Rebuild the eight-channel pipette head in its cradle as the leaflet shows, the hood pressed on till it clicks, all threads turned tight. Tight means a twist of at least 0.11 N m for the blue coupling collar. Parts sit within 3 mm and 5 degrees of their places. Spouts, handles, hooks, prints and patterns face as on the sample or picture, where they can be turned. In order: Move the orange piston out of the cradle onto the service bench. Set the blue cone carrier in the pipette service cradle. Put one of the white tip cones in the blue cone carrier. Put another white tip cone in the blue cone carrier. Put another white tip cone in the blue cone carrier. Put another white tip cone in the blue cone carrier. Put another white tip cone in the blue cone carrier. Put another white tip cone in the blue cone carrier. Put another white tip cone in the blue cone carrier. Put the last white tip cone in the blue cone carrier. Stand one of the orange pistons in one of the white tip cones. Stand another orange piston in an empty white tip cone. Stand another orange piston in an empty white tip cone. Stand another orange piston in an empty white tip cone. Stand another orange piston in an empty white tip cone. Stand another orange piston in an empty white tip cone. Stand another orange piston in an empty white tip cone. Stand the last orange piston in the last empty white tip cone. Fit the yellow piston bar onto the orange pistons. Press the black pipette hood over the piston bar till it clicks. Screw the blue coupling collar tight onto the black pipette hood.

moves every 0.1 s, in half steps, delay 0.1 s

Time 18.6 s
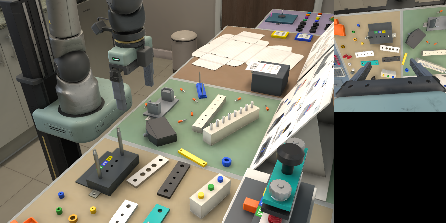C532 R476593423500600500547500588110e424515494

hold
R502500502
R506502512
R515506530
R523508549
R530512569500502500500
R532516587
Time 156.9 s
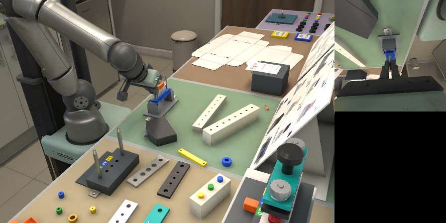C532 R482630494530578554412501548006e387549492

hold
hold
R500500500
hold
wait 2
R500500500500500500512
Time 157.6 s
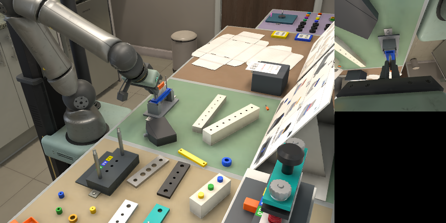C532 R482631494530579554412501548006e387548492

hold
R500498500
R500484500
R500466502
R508440506496498500500
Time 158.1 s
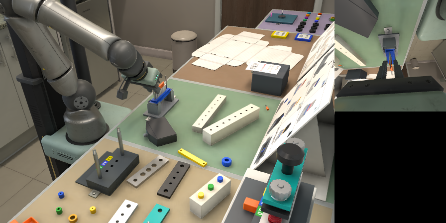C532 R482629494530579554412501548018e386549492

R520422512492494502500
R541444525484486504500
R561480537478478507500
R577504538474474507500
R587512534474476507496
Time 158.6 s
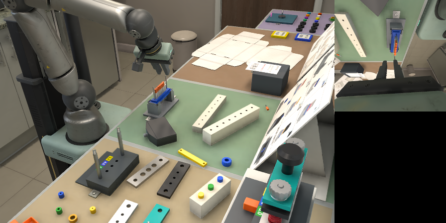C532 R490616499522585547408503539018e392547495

R595516528474476507500
R598518518476478507500
R602518510478480505500
R604520502480482502500
R604524494484486502500
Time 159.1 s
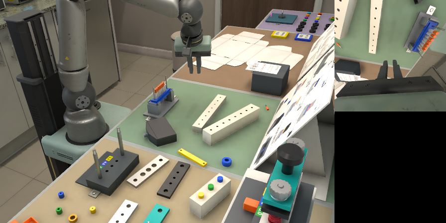C532 R519620505507596527401503514014e426544508

R604524486486488502500
R602524480488490502500
R601526476490492502500e613554523
R601526470492492502500
R601528468494494500500
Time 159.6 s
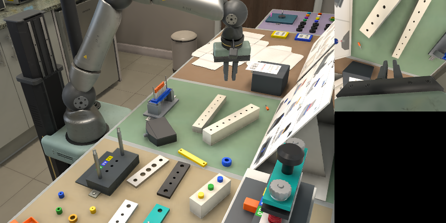C532 R545626501502599517400501504014e458555518

R597530464494496500500
R595536466494496500500
R583552468496496498500
R565568474498496498500
R540564485e540550493
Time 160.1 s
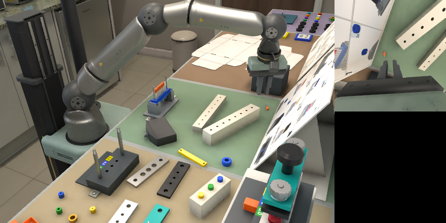C532 R573639491499599511400500499014e485576513

R518548492e520526506
R504524500e504506504
hold
hold
R500498500498500500500
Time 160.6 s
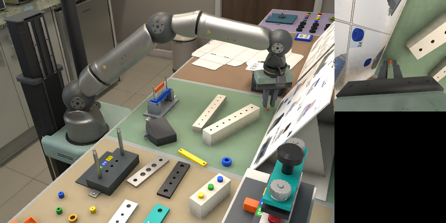C532 R576647490500599511400500498014e491583512

hold
R500502500
R498510498
R498520498
R500518500
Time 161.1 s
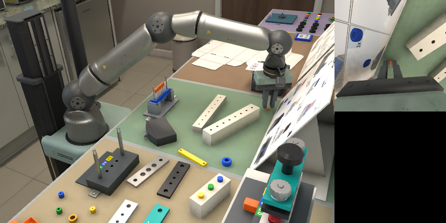C532 R576649490500599510400500498014e491583512

R500512500
hold
hold
R500500500500500500486
hold
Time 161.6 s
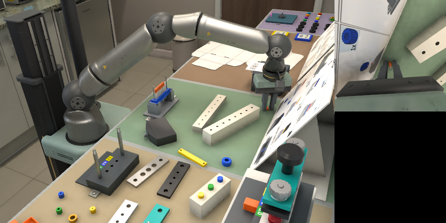C532 R576651490500599510400500498014e491583513

hold
hold
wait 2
R500482500
R494460502
R468442507492502502500
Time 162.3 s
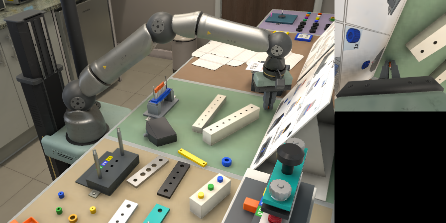C532 R576648490500599510400500498006e491583513

R442436515484504504500
R418444522476506507500
R404460522472506509500e420432566
R398466522468508509500e416440566
R400468522466508509500e415448556
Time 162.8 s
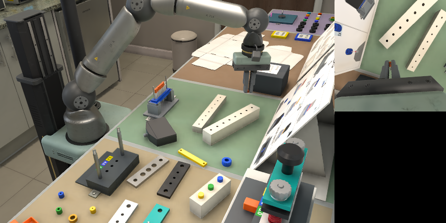C532 R556634495496600491400496503006e475567523

R402470520464508511500e419458548
R406470518464510511500e427468540
R414474518464510511500
R420476516462508511500
R428478516462508511500
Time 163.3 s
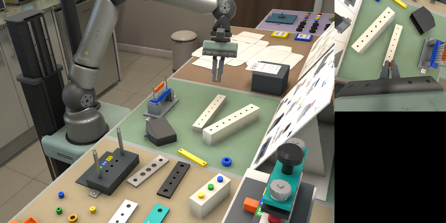C532 R533627499487592464401491513006e454556535

R432480514464510509500
R438482511464510509500
R444484511464510511500e477506537
R450486511464510511500
R452488509462510509500
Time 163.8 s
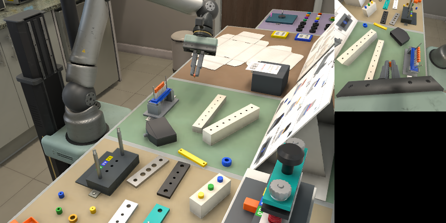C532 R514622503474571435404488526006e443554542

R456488507464508509500
R460490507464508511500
R460490509464510509500
R460490509464510509500
R462490509464508509500e497526548
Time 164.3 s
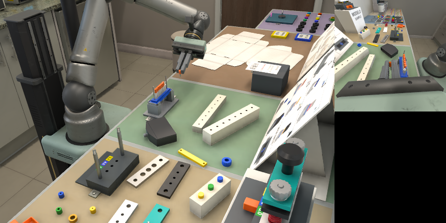C532 R502618505463542417408492537006e441558552

R462490509466508509500e499530550
R460492511466510509500e499530546
R464496511466510509500
R472508509472508509500
R480522506480504506500
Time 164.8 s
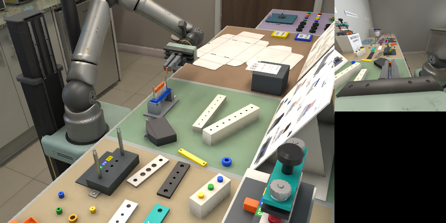C532 R492617508453511412412498547006e440566565

R488528502490502502500
R496528502
R500524500
R500518500
hold
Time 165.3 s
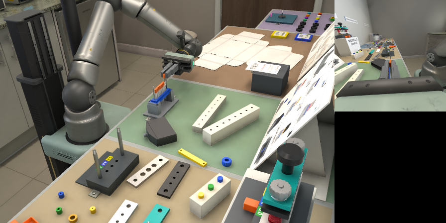C532 R490624509452504412412499548006e443572571

hold
hold
R502504500
R502508500
R500510500
R500510500
